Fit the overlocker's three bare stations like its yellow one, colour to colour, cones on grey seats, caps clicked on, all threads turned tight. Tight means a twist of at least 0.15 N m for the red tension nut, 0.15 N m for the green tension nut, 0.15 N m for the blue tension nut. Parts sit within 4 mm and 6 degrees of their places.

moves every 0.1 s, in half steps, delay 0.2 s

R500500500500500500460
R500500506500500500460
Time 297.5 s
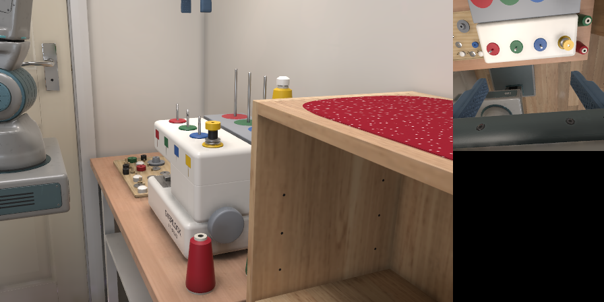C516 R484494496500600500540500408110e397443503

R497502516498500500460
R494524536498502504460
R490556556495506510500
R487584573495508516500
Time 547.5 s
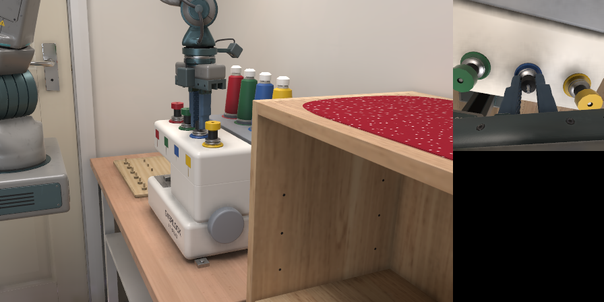C516 R487551487500600500565500424018e410449486

hold
R500492500
R500474500
R495456516500500500511
R487442543500498500500
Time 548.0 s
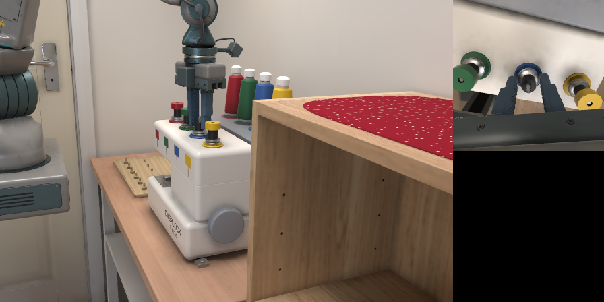C516 R487551487500600500565500424030e410448486

R477446581500496500500
R469462612500492500500
R462480632500490500500
R459490638500490500500
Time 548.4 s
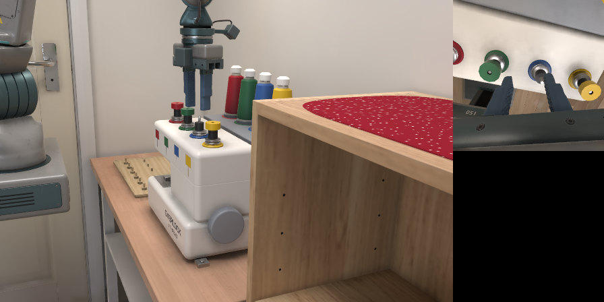C516 R484541495500600500566500425041e404446492

R455502637500492500500
R450520633502492500500
R446544623502492500500
R441568606502490502500e524506508
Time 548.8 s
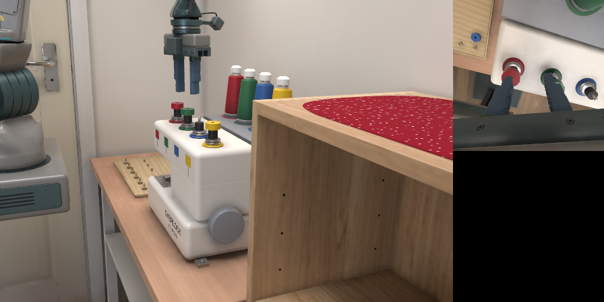C516 R476538521500600499571499429041e398444500

R440592586500490502500e544510501
R442610564500490500500
R447622551502492500500
R453630539502492500500
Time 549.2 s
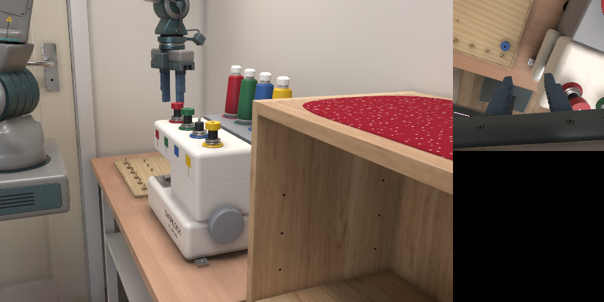C516 R463553544500600499576500435041e406445503

R464634530502494500500
R473636522
R483626515500498500500
R492608507
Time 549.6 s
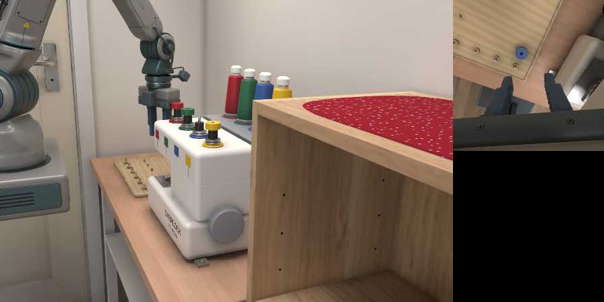C516 R455576551500600500579500438041e419451506

R496580502
R498552500
R500528500
hold
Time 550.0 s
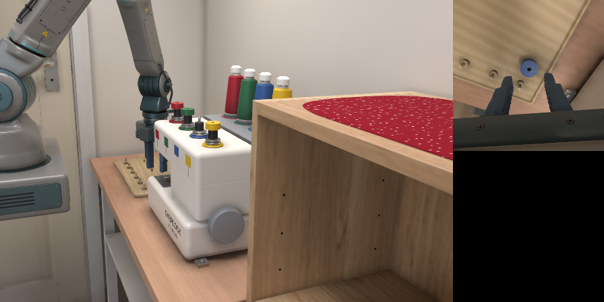C516 R452599553500600500579500439041e436462519

R500502498
hold
hold
R504506500
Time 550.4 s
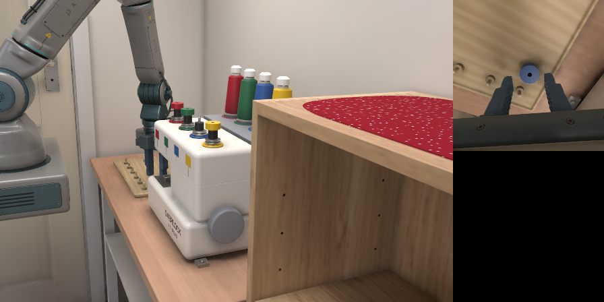C516 R452602553500600500579500439041e436463521

R506514502
R506524502
R502530502
R500526500
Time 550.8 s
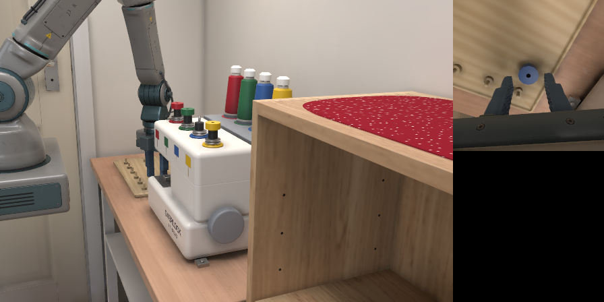C516 R453604553500600500579500439041e438465522

R500518500
R500508500
R500504500
hold
